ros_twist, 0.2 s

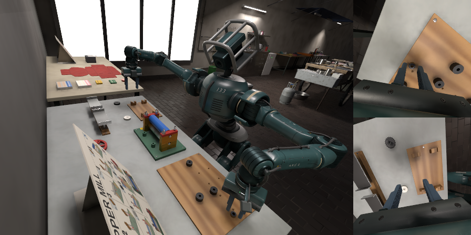R 426 -380 160, 0 -1 -100, -100 1 0, 55. L 407 458 29, -1 1 -100, 34 -94 -1, 28. Base. Camera 790 593 522, -53 -70 -48, -82 56 11

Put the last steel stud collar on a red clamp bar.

right_twist: {linear: {x: 0.000, y: 0.000, z: 0.000}, angular: {x: 0.00, y: 0.00, z: 0.00}}
right_gripper: {position: 0.055}
left_twist: {linear: {x: 0.001, y: -0.004, z: -0.050}, angular: {x: 0.00, y: 0.00, z: 0.00}}
left_gripper: {position: 0.028}
cmd_vel: {linear: {x: 0.000, y: 0.000}, angular: {z: 0.00}}
